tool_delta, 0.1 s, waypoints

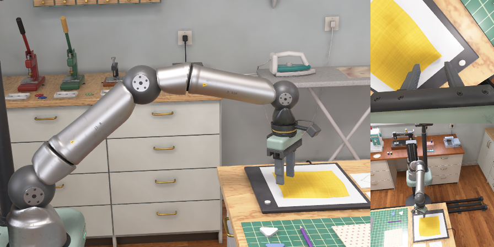R 252 588 1362, 4 100 0, -60 3 -80, 48. Base. Camera 1554, -1 30 95, 100 3 0

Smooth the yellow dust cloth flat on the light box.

R505507521500497514493 B500500500
